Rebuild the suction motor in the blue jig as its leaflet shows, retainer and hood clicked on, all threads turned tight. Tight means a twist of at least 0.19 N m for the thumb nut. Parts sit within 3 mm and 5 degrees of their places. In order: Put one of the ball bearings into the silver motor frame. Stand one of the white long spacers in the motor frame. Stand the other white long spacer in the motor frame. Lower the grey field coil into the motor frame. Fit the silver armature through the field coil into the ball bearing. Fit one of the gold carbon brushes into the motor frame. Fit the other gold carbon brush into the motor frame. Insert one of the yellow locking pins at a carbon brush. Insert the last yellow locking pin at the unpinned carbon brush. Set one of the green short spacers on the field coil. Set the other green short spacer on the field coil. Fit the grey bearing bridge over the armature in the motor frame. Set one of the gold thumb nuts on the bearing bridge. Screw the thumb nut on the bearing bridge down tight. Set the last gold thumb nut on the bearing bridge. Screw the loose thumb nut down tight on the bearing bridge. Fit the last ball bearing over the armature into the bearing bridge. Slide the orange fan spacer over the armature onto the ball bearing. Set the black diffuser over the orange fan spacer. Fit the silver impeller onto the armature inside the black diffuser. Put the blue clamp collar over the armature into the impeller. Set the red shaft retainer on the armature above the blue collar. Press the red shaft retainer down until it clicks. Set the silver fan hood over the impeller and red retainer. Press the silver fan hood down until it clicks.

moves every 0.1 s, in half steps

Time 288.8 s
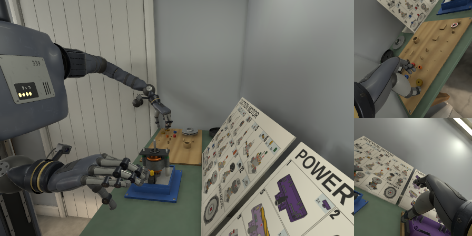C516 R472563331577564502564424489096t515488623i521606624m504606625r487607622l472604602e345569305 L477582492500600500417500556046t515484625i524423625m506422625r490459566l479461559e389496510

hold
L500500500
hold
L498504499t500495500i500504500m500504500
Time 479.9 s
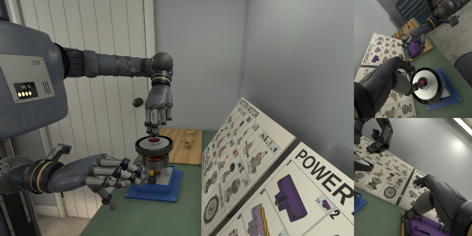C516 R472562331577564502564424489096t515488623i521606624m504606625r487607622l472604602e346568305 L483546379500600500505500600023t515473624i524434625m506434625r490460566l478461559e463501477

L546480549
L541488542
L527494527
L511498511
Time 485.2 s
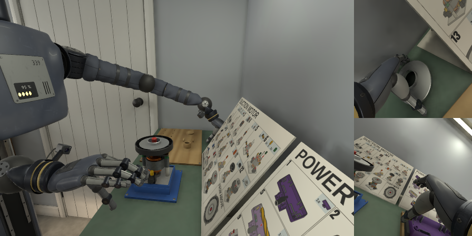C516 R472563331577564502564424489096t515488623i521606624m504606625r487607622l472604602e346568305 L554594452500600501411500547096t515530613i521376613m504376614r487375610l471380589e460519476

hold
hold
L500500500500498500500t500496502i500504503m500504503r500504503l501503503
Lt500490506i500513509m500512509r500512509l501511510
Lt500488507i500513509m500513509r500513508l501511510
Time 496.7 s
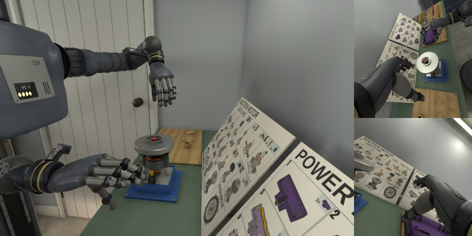C516 R472563331577564502564424489096t515488623i521606624m504606625r487607622l472604602e346569305 L482529409501600499463501593089t516506624i521402625m504402625r488401621l472401605e436493501

hold
hold
hold
hold
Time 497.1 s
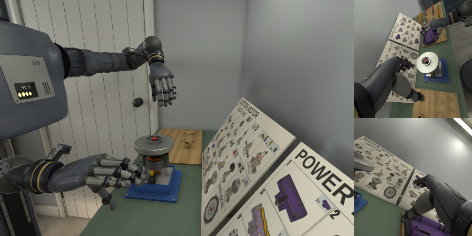C516 R472563331577564502564424489096t515488623i521606624m504606625r487607622l472604602e346569305 L482529409501600499463501593089t516506624i521402625m504402625r488401621l472401605e436493501

done
